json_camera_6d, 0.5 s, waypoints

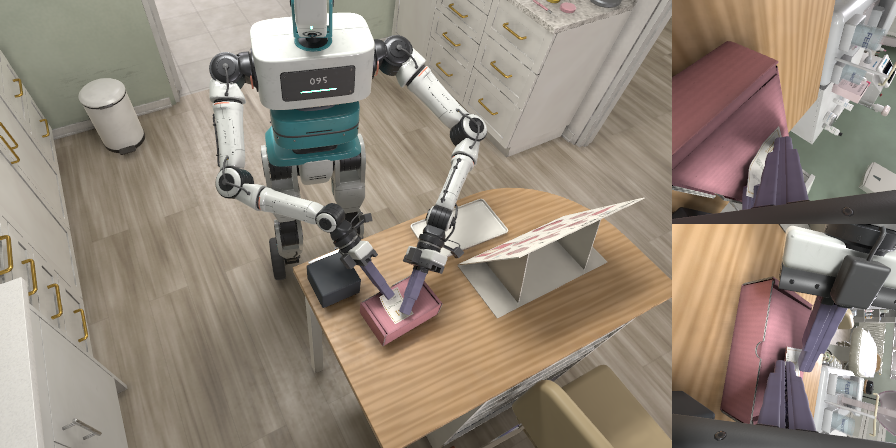R 139 187 1224, 59 79 18, 33 -3 -95, 0. L 184 225 1200, -37 92 -9, 37 5 -93, 0. Base. Camera 1183, 1 -59 -81
{"right": {"position": [0.139, 0.187, 1.224], "rotation": [0.737, -0.618, 0.273, 0.325, -0.030, -0.945], "gripper": 0.000}, "left": {"position": [0.184, 0.225, 1.200], "rotation": [0.854, 0.377, 0.360, 0.367, 0.055, -0.929], "gripper": 0.000}, "base": [0.000, 0.000, 0.000]}

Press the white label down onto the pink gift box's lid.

{"right": {"position": [0.132, 0.173, 1.227], "rotation": [0.736, -0.620, 0.272, 0.327, -0.026, -0.945], "gripper": 0.012}, "left": {"position": [0.184, 0.229, 1.205], "rotation": [0.855, 0.371, 0.362, 0.366, 0.063, -0.929], "gripper": 0.000}, "base": [0.000, 0.000, 0.000]}
